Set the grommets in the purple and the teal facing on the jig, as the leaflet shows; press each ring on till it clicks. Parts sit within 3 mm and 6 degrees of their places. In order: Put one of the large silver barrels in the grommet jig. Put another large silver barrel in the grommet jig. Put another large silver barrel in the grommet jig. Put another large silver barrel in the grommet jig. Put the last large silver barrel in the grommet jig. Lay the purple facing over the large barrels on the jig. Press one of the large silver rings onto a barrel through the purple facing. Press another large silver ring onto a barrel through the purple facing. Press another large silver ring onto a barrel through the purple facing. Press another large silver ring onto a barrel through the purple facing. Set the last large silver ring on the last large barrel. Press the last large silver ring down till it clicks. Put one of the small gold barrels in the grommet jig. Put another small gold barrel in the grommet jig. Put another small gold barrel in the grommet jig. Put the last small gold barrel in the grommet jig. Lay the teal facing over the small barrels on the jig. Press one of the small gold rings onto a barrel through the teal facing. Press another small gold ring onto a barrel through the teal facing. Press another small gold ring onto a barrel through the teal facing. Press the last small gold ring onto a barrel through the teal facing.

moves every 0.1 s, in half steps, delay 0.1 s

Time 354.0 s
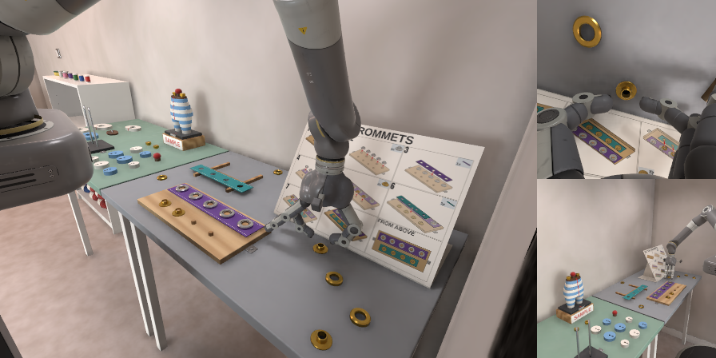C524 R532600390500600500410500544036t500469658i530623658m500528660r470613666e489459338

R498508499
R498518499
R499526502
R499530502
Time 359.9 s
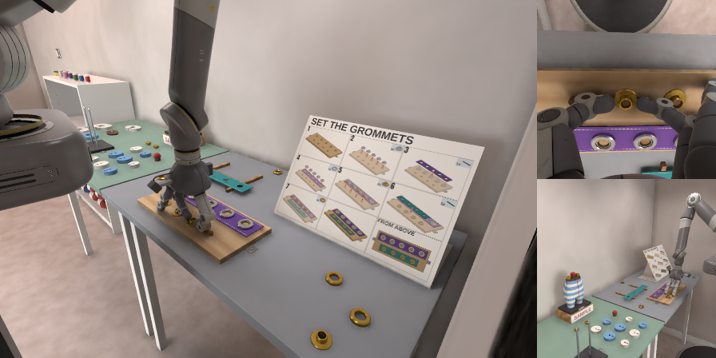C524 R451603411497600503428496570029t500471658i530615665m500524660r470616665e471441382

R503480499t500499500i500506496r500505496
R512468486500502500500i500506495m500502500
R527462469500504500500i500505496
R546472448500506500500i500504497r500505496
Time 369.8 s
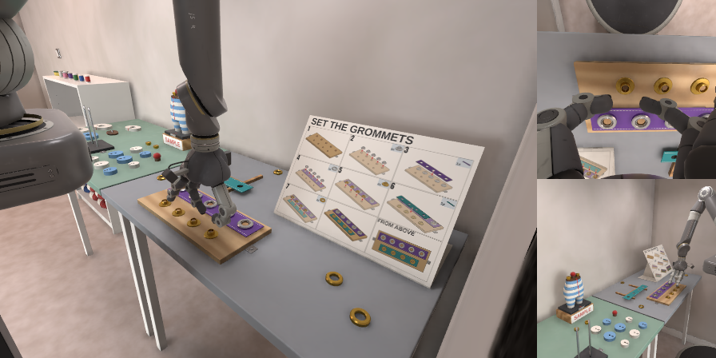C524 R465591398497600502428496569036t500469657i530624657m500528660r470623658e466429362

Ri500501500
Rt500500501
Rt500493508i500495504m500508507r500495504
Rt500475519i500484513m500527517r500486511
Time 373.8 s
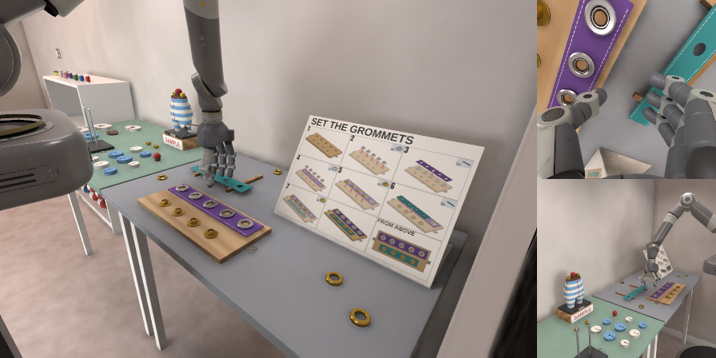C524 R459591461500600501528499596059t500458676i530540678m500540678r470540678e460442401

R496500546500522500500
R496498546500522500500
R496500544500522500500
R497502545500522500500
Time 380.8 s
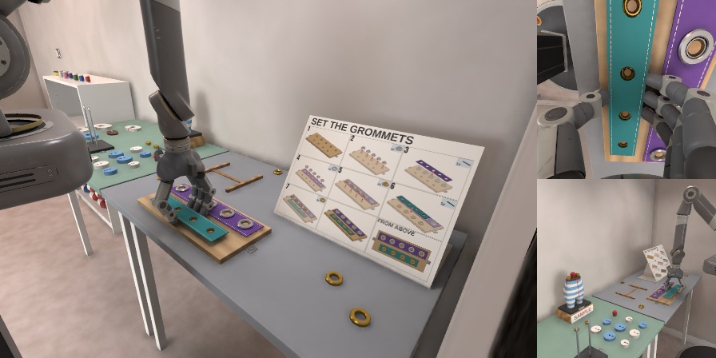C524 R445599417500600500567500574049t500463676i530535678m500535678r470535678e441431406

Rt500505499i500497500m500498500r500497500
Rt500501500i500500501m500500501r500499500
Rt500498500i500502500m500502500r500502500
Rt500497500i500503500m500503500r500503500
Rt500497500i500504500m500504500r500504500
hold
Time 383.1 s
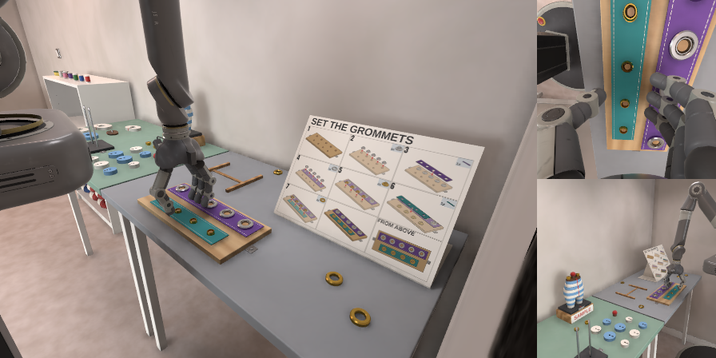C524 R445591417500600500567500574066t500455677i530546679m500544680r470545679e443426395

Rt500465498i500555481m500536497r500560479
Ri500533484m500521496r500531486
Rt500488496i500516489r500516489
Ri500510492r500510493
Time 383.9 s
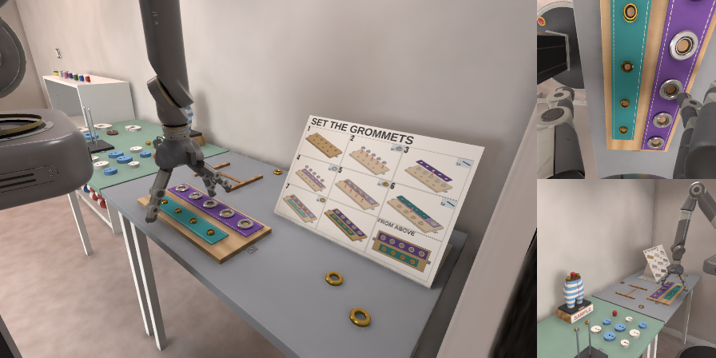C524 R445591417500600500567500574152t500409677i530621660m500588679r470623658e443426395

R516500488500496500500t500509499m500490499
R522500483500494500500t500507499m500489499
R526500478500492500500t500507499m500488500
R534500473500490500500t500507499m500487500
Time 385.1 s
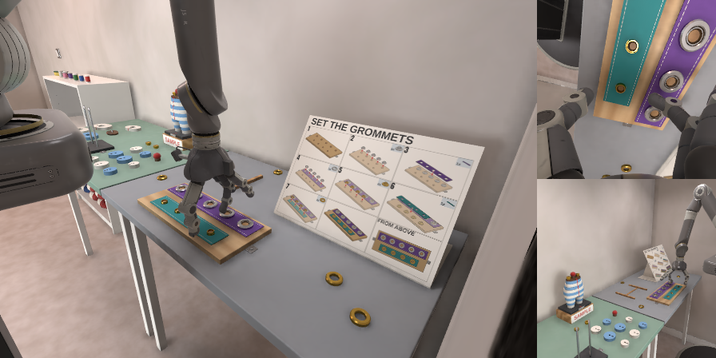C524 R468591399499600500549500587078t500439676i530623658m500541671r470624657e460427374

R546500464501486498500t500510499m500496495
R546500464498486499500t500512492m500497498
R547498463498488499500t500512488
R549498464500488500500t500512484
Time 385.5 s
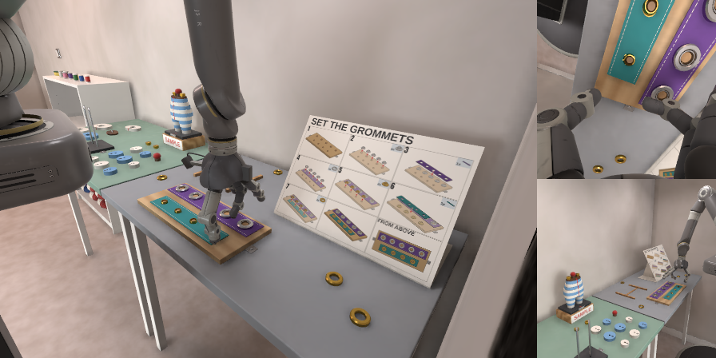C524 R478591391500600500539500592057t500452674i530623658m500532660r470624657e466429362

R546500464500486500500t500510490
R546500464500486500500t500506500i500499500m500492497r500498502
R546500464500488500500t500495504i500501499m500500501r500501500
R546500464500488500500t500499499i500502498m500502501
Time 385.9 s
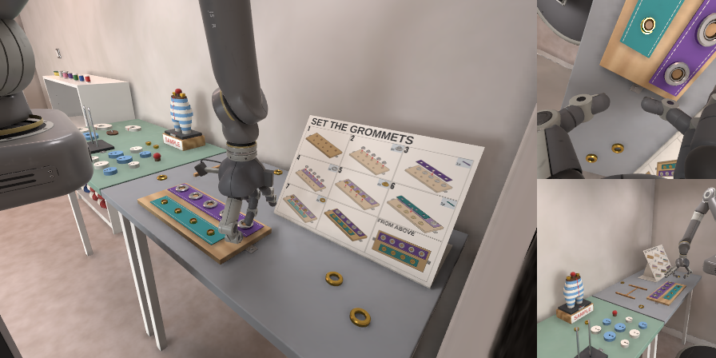C524 R488591383500600500529500596041t500465660i530623659m500530659r470624657e469431351

R549500464500488500500t500501495r500501500
R548500465500486500500t500504495m500502500
R546500464498486499500t500504499i500502498m500492497r500497502
R547500463499488497500t500501499i500503497m500500499r500500499
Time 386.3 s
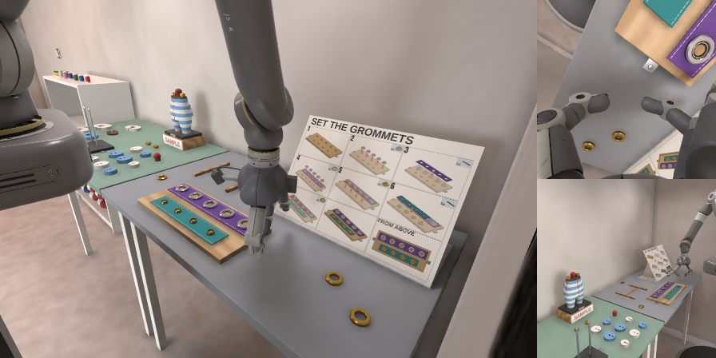C524 R499591375499600500519500598042t500465659i530621660m500531660r470625657e472434340

R547500463501488498500i500505496m500501500r500503497
R546500464500486500500r500505496
R546500464500486500500i500504496m500502501e506520457
R546500464500488500500i500501499e505520459
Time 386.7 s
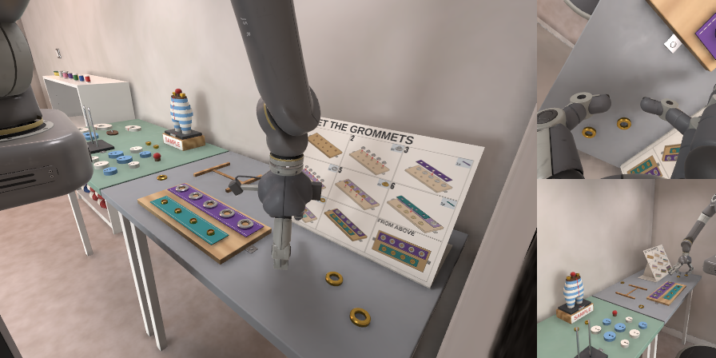C524 R509591367500600500509500600040t500467658i530624658m500530659r470622660e473437332

R547500463498488499500r500501499e506518466
R548500465500486500500e506518469
R548500465500486500500e505520471
R547500463499488497500
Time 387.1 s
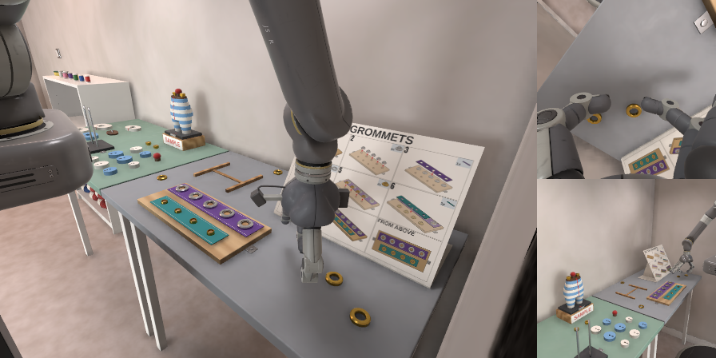C524 R521591358499600500497500600041t500467658i530625657m500531660r470625657e475444321

R547498463499488497500
R546500464500486500500
R545502466500486500500
R544506468500488500500
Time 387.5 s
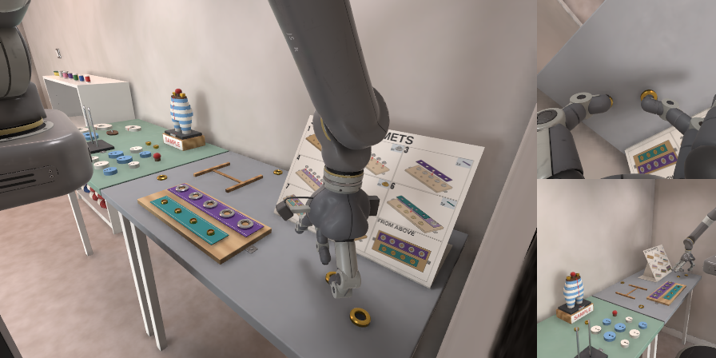C524 R530591351500600500487500599041t500467658i530625657m500531660r470625657e476447317

R540512470500488500500
R534518473498490499500
R526524478499492497500
R517528487501492498500
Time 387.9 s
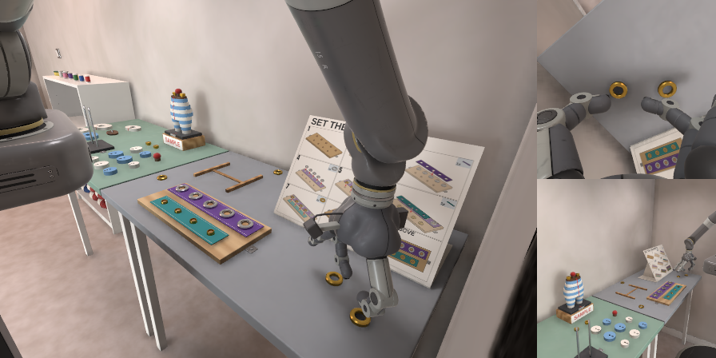C524 R539594344499600500478500598041t500467658i530625657m500531660r470625657e478453314

R509526492500492500500
R505520496498494499500
R502512501
R499506502
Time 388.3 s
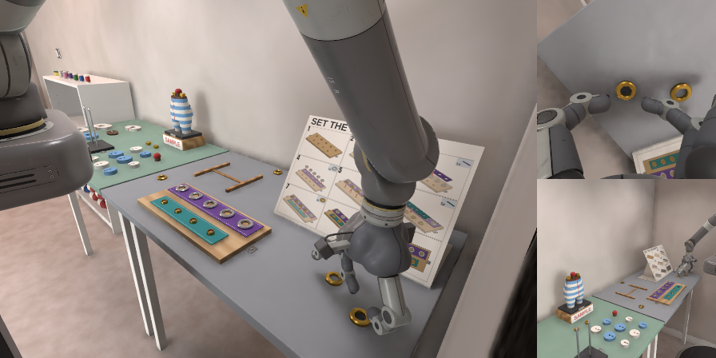C524 R542600342499600500473500596041t500467658i530625657m500531660r470625657e481458313

hold
hold
hold
R501508498
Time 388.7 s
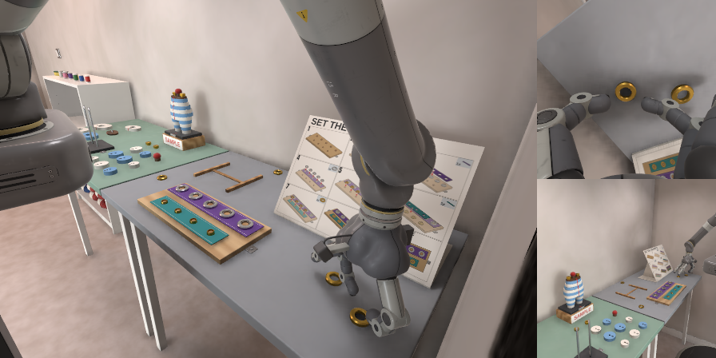C524 R542600342500600500473500596041t500467658i530625657m500531660r470625657e481459313

R501518498
R500526500e508522493
R498528499
R498524499
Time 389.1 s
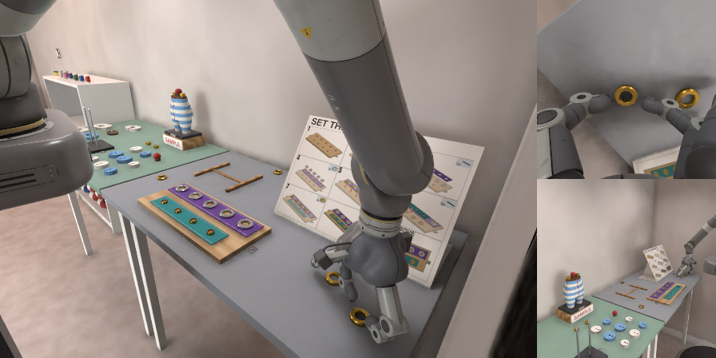C524 R542605342500600500473500596041t500467658i530625657m500531660r470625657e482462312

R500516500
hold
hold
Rt500505500m500497500
Rt500506500m500496500
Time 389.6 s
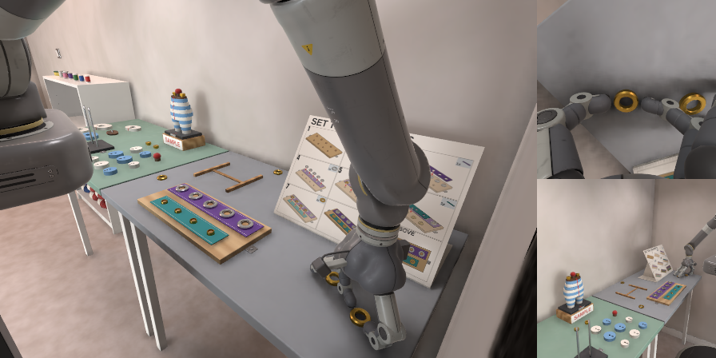C524 R542608342500600500473500596041t500467658i530625657m500531660r470625657e484464312

Rm500496500
Rt500504500m500496500
Rm500496500
Rt500502500m500496500
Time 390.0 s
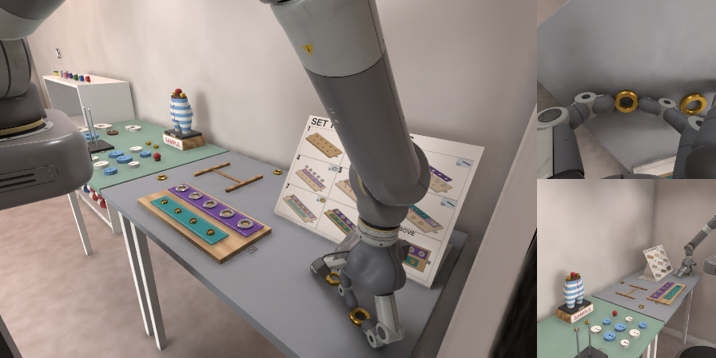C524 R542608342500600500473500596030t500472658i530625657m500526660r470625657e484464312

Rt500499500i500499501m500499500r500499501
Rt500500499i500494505m500497499r500496504
Ri500493506r500493506
R500498500t500502499i500493506m500496499r500492506
R500492500i500492506r500494505
R501482498t500503499i500492506
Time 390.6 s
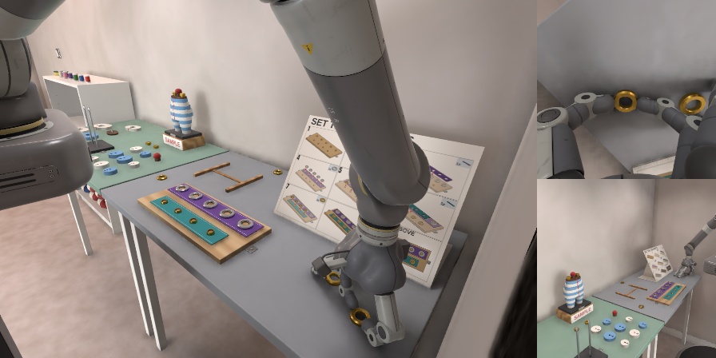C524 R542607342500600500473500596029t500472657i530619661m500524660r470618663e483464312

R499472502500498500500m500497499r500499501
R491458508500492500500i500494504
R477448516499484502500
R453460533499476502500i500496502
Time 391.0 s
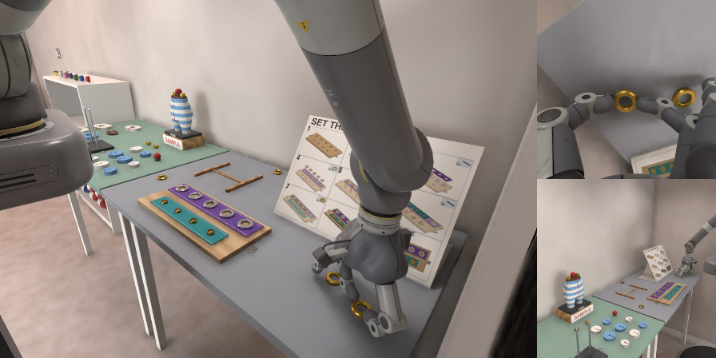C524 R541601343500600500470500595028t500472658i530611668m500524660r470614666e481459312

R433480551500468500500i500497502
R424492560500464500500
R421498561500464500500e490472522
R421500561500464500500e493476524
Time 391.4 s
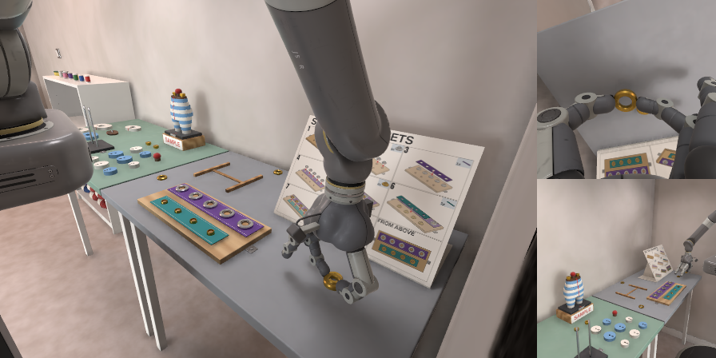C524 R528595353500600500449501586028t500472658i530607670m500524660r470614666e477449316

R421500561499464502500
R419500560501464503500
R419500560502464501500
R419500560500464500500
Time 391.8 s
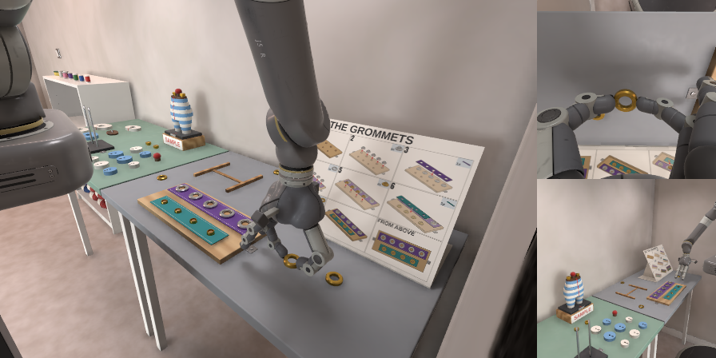C524 R508595368500600500425500566028t500472658i530607671m500524660r470614666e475442326

R420500562499466502500e502486545
R420500562501466503500
R422500559502464501500
R421500561500464500500
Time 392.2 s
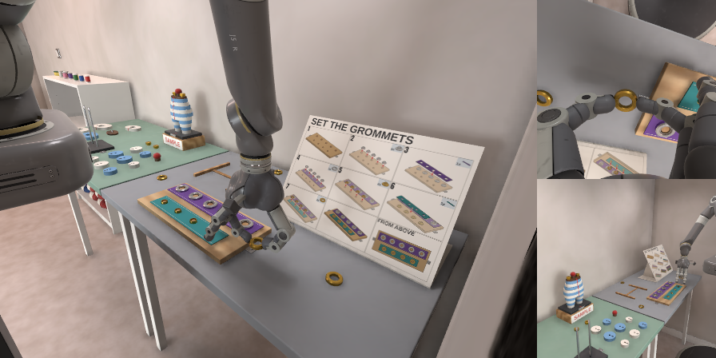C524 R490595381500600500410500543028t500472658i530607671m500524660r470614666e476439337

R420500562499464502500e504494560
R421500561501464503500e505498556
R420500558502464501500e503502559
R419500560500464500500e501504563
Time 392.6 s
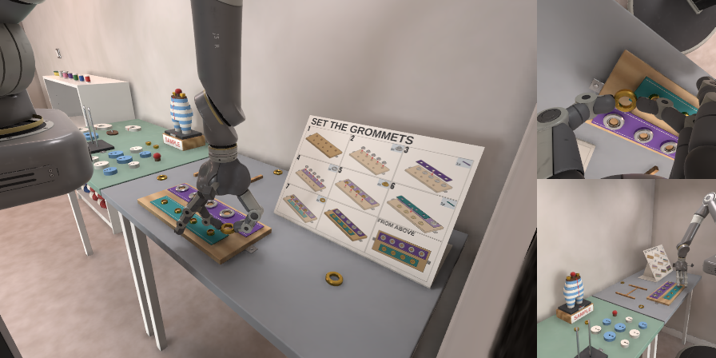C524 R475595393500600499402500519028t500472658i530607671m500524660r470614666e476438348

R421502561500466500500e501508565
R429504554500468500500e503512562
R440508544502472501500
R460512530502480501500
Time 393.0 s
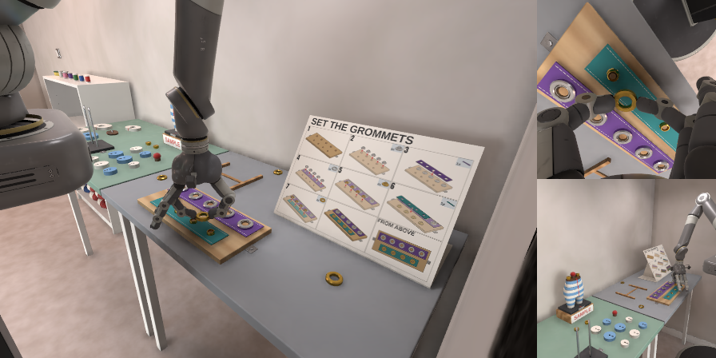C524 R458595406501600499400501493028t500472658i530607671m500524660r470614666e476440363

R478512515500488500500
R492508507
hold
R500500500
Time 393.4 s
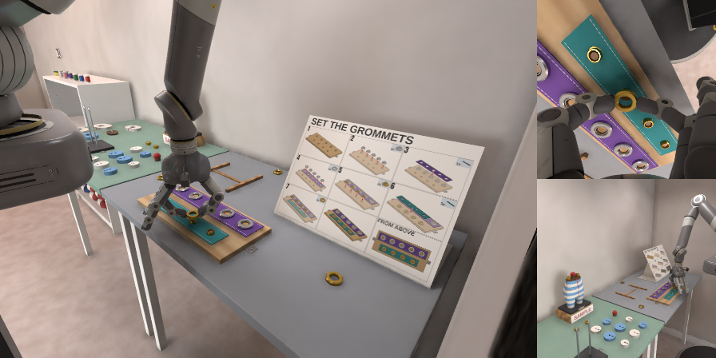C524 R452598410501600500402501483028t500472658i530607671m500524660r470614666e477443369

hold
Rt500504499m500494498
R501508498t500510496i500501499m500485493
R499516497t500516493i500499500m500477487r500499500
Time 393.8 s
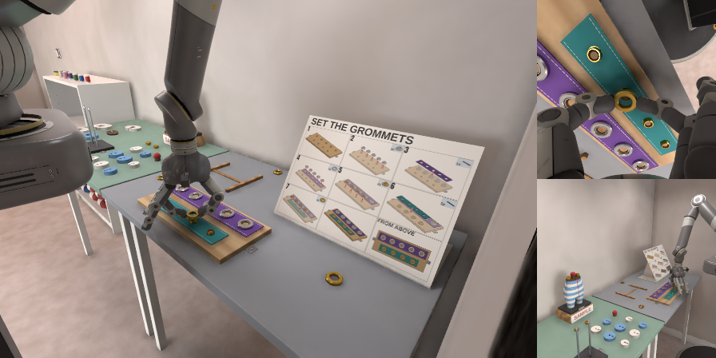C524 R452598410501600500402501483027t500473658i530607671m500523660r470614666e477443369

R500516500t500518491i500497502m500474485r500497502
R500514500t500519490i500493504m500473484r500496503
R500512500t500519490i500493504r500492505
R500512500r500494504
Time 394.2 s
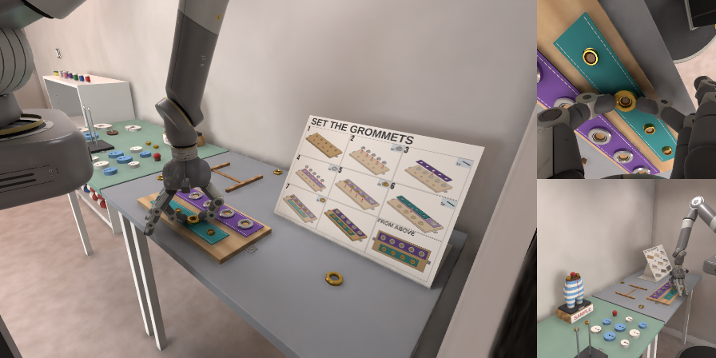C524 R452601410501600500402501483027t500473658i530601674m500523659r470610669e479446371

R500516500i500496502r500497502
R498520499i500497501m500472484r500497502
R498518499
Ri500497501r500498501
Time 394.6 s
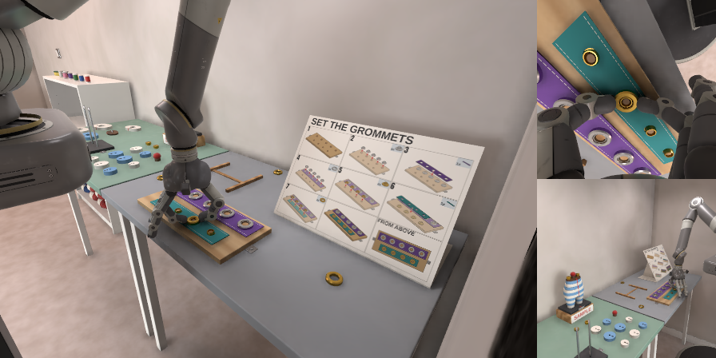C524 R452602410501600500402501483027t500473657i530597675m500524659r470606672e480447372

R498508499
R498500499
Rr500498501
R498502499
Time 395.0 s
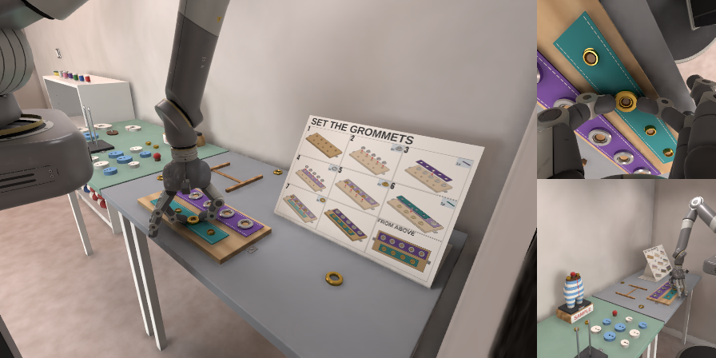C524 R452602410501600500402501483027t500474658i530595676m500524660r470604672e479446371

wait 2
R498502499t500510496m500484493
R498500499t500499500m500499500r500501500
Rt500498500m500501500
R498498499t500497500m500503500
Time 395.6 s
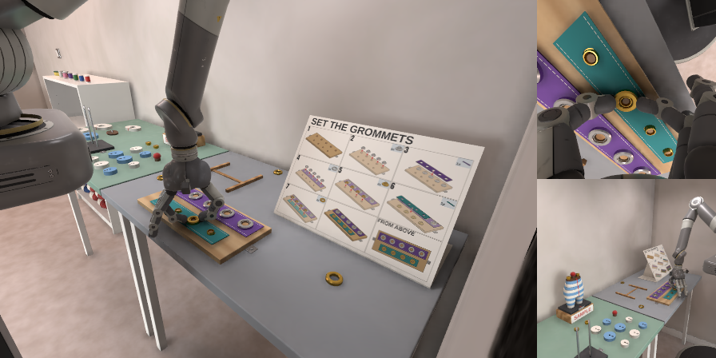C524 R452602410501600500402501483027t500473658i530595676m500523660r470603673e479446371

Rt500496500m500505500r500500499
R500496500t500494500i500508496m500507500r500505496
R500490500i500519490r500511493
R498482503t500497500i500520488r500514491
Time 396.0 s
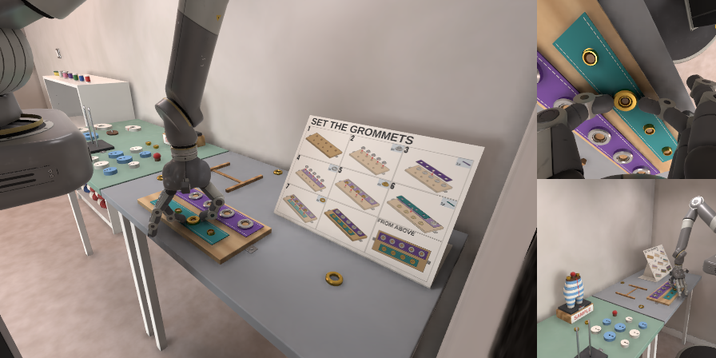C524 R451601410501600500402501483037t500469658i530599674m500529660r470605671e479445371

R489474519i500516489r500514490
R477472540499498502500
R464482562i500507494e491502536
R452494579500496500500r500505496e496518555
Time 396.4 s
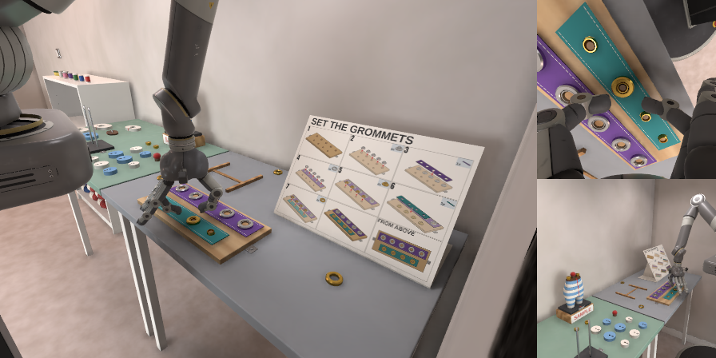C524 R449596414500600500402500482041t500467658i530613667m500531660r470619662e475442373

R448498586r500504496e493524568
R446500585500498500500i500506495e490526568
R446500585500496500500
R448500586
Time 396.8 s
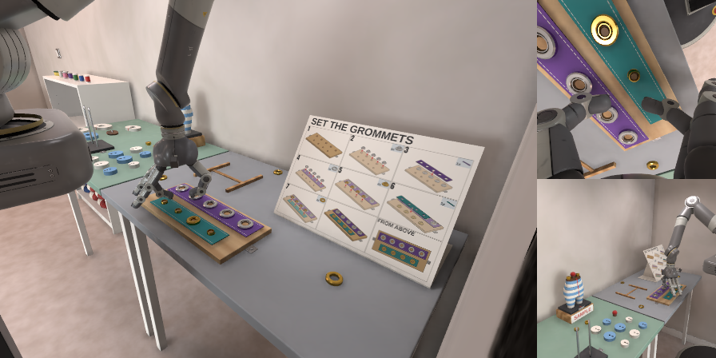C524 R438595432500600499402500480041t500466658i530615665m500531660r470623658e474446386

R447500587502496501500i500506495
R447500587e478532561
R448498586502496501500e477532560
R448498586i500505496e472532560
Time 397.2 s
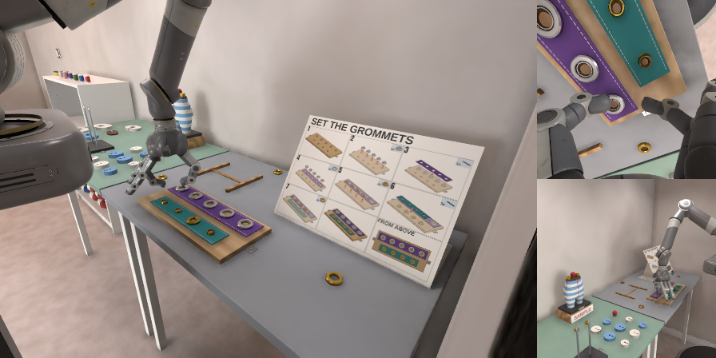C524 R426595452500600499403500477041t500466658i530618663m500531660r470624657e469453401

R448500586500496500500i500505496e468532560
R446500585i500505496e463534560
R448500586503498499500i500504496e461532556
R450502582503496499500e460534553
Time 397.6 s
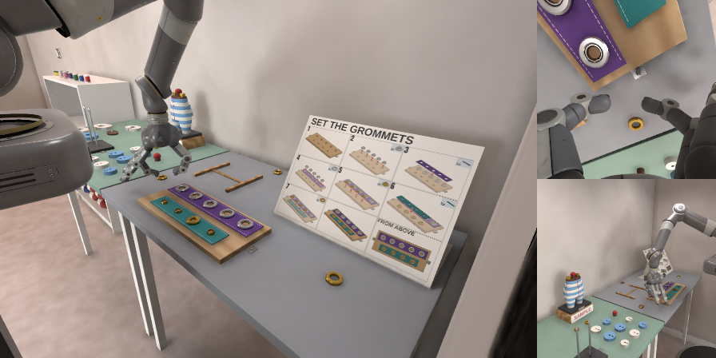C524 R414595471500600499403500475041t500466658i530622659m500531660r470624657e462460415

R456510572i500503497
R464518558i500505496
R479522536502498501500
R491520516i500503497
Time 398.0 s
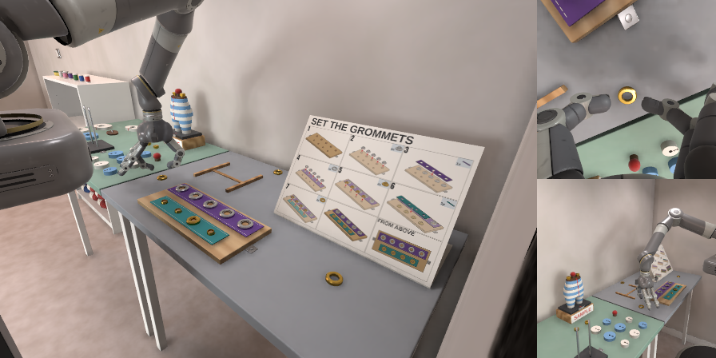C524 R405597487500600499404500473041t500466658i530622659m500531660r470624657e453468426

hold
hold
hold
R500500500
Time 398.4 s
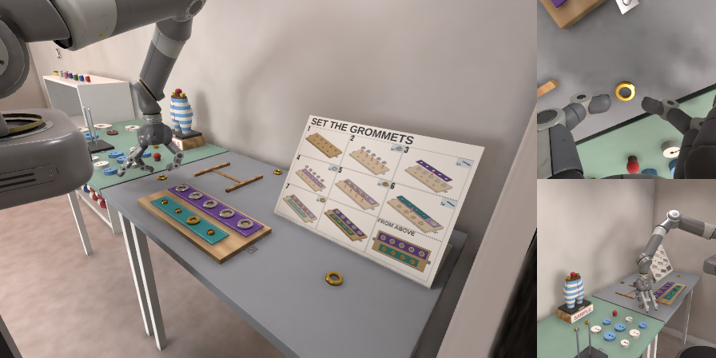C524 R403600489500600500404500473041t500466658i530625656m500531660r470624657e452470428

R500502500
R500510500
R502518501
R502526501
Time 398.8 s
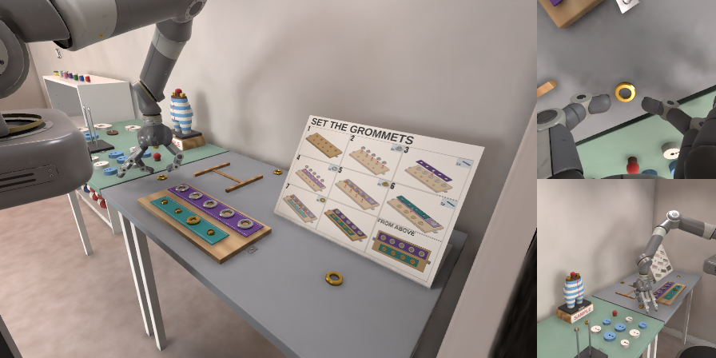C524 R403602489500600500404500472041t500466658i530625656m500531660r470624657e452471428

R500530500
R498526499
R500516500
hold
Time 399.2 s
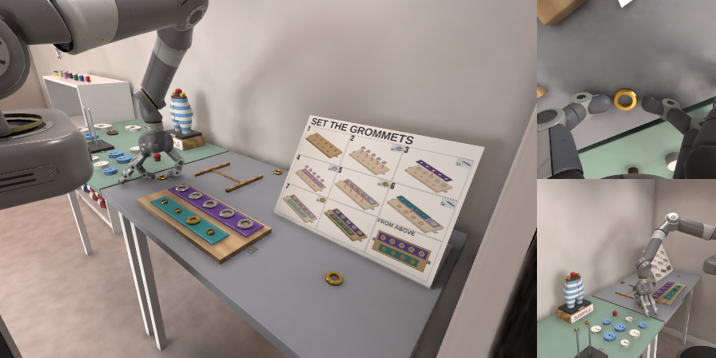C524 R403607489500600500404500473041t500466658i530625656m500531660r470624657e451475430

R501502498
hold
Rm500500501
Rt500505501m500497501
Rt500506500m500496500
Rm500495500
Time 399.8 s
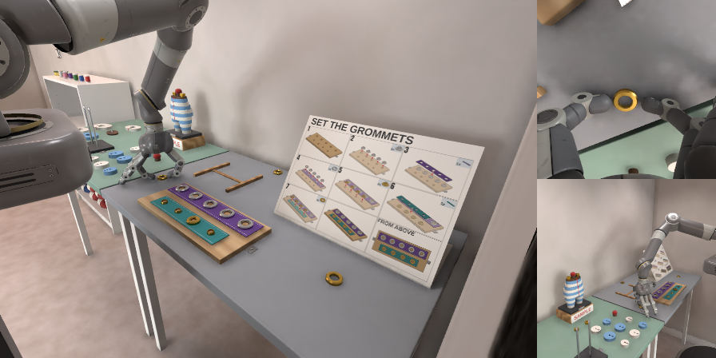C524 R403608489500600500404500473036t500469658i530625656m500529660r470624657e451475430

Rt500504500m500495500
Rm500496500
Rt500502500m500496500
Rt500499500i500499501m500499500r500499501
Rt500500499i500493506m500497499r500494505
Rr500493506
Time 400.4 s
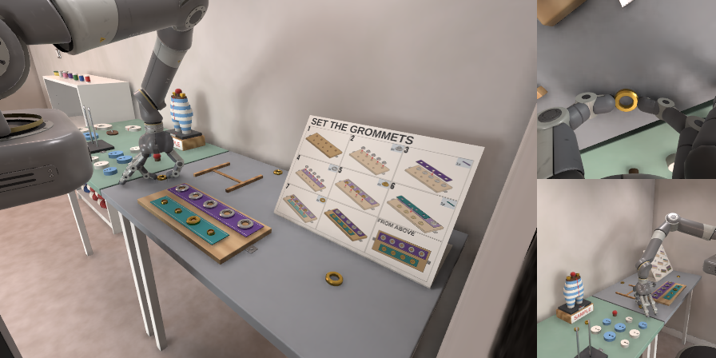C524 R404608489500600500404500473030t500472658i530625656m500525660r470624657e451475430

R500498500t500502499i500493506m500496499r500492506
R500492500i500492506r500492506
R503482499i500492506r500492506
R501472498i500492505r500493505e505484491
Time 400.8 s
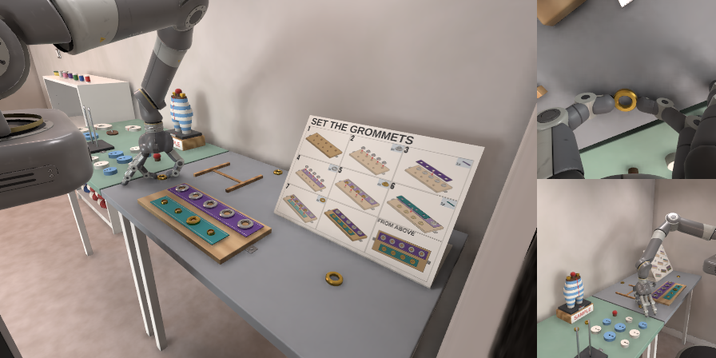C524 R403607489500600500404500473028t500472657i530617663m500523659r470616663e451475430

R503456490500506500500t500503499i500493504m500497499r500493505e509472484
R509448477500514500500i500494504r500494504e512458475
R520458449500524500500i500496503e522452462
R531478423498532499500e532454454
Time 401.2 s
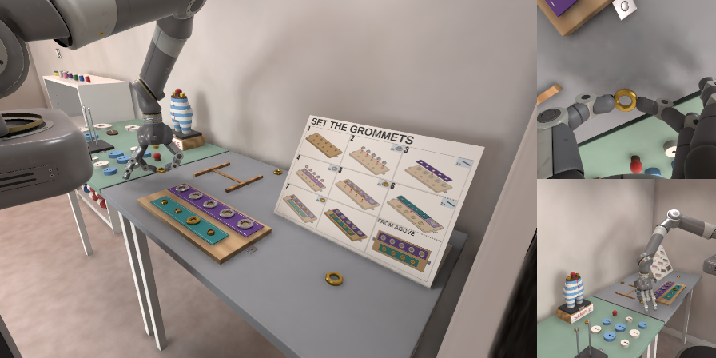C524 R405598487500600500403500477028t500472657i530608669m500523659r470608669e453468426

R537492408498534499500e535458451
R537498404500534500500e535462448
R537500404499534502500
R536500405499534502500
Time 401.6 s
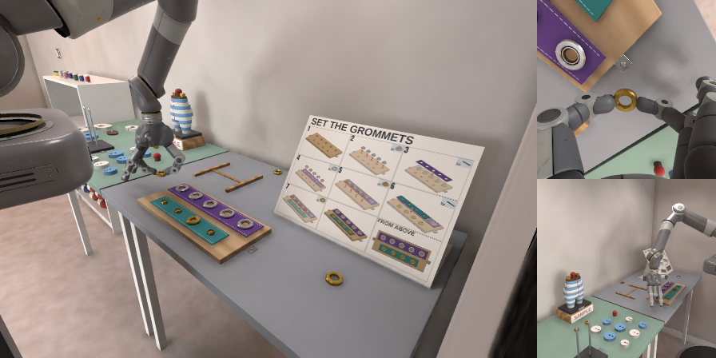C524 R412595468501600501400501503028t500472658i530606671m500523659r470606671e461458415

R536502405498536499500
R536502405498534499500e523472449
R532504417497530501500
R527508430499526502500
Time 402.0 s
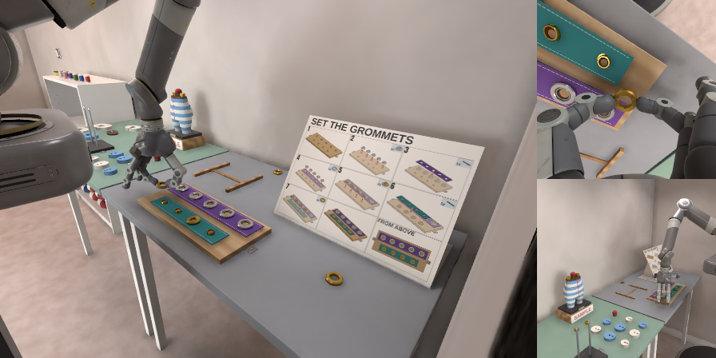C524 R420595447501600500404500529028t500472658i530606671m500523659r470606671e466450403

R517512454500518500500
R509514477498510499500
R502508492
R502502497
